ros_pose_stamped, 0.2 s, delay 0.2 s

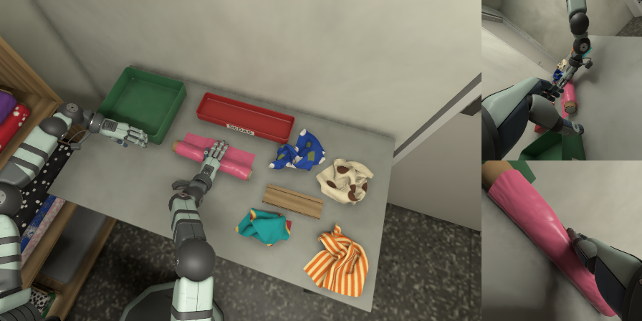R 690 -9 -2, 48 -2 -88, 88 -5 48, 24, tips 45 88 62, 23 121 81, 3 129 86, -14 122 82. L 622 241 117, 7 -34 -94, -17 92 -34, 70, tips 12 2 104, 18 -81 106, 3 -81 105, -11 -81 102. Base. Camera 332 -249 957, 39 15 -91, 34 -94 -1
right_pose: {position: {x: 0.6905, y: -0.0090, z: -0.0025}, orientation: {x: 0.703, y: 0.667, z: 0.170, w: 0.179}}
right_gripper: {position: 0.0245}
right_thumb: {thumb_x: 0.0450, thumb_y: 0.0879, thumb_z: 0.0625}
right_index: {index_x: 0.0228, index_y: 0.1208, index_z: 0.0809}
right_middle: {middle_x: 0.0034, middle_y: 0.1290, middle_z: 0.0856}
right_ring: {ring_x: -0.0143, ring_y: 0.1221, ring_z: 0.0818}
left_pose: {position: {x: 0.6220, y: 0.2407, z: 0.1168}, orientation: {x: -0.091, y: 0.980, z: -0.173, w: 0.020}}
left_gripper: {position: 0.0698}
left_thumb: {thumb_x: 0.0121, thumb_y: 0.0016, thumb_z: 0.1044}
left_index: {index_x: 0.0177, index_y: -0.0808, index_z: 0.1058}
left_middle: {middle_x: 0.0031, middle_y: -0.0807, middle_z: 0.1054}
left_ring: {ring_x: -0.0110, ring_y: -0.0806, ring_z: 0.1023}
base: {forward: 0.0000, left: 0.0000, turn_left: 0.000}

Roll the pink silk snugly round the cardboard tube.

right_pose: {position: {x: 0.7171, y: -0.0109, z: -0.0061}, orientation: {x: 0.703, y: 0.669, z: 0.164, w: 0.179}}
right_gripper: {position: 0.0271}
right_thumb: {thumb_x: 0.0481, thumb_y: 0.0853, thumb_z: 0.0650}
right_index: {index_x: 0.0229, index_y: 0.1208, index_z: 0.0809}
right_middle: {middle_x: 0.0033, middle_y: 0.1289, middle_z: 0.0857}
right_ring: {ring_x: -0.0146, ring_y: 0.1215, ring_z: 0.0824}
left_pose: {position: {x: 0.6226, y: 0.2408, z: 0.1163}, orientation: {x: -0.091, y: 0.980, z: -0.173, w: 0.019}}
left_gripper: {position: 0.0694}
left_thumb: {thumb_x: 0.0122, thumb_y: 0.0016, thumb_z: 0.1044}
left_index: {index_x: 0.0176, index_y: -0.0810, index_z: 0.1058}
left_middle: {middle_x: 0.0031, middle_y: -0.0809, middle_z: 0.1054}
left_ring: {ring_x: -0.0110, ring_y: -0.0808, ring_z: 0.1023}
base: {forward: 0.0000, left: -0.0001, turn_left: 0.000}
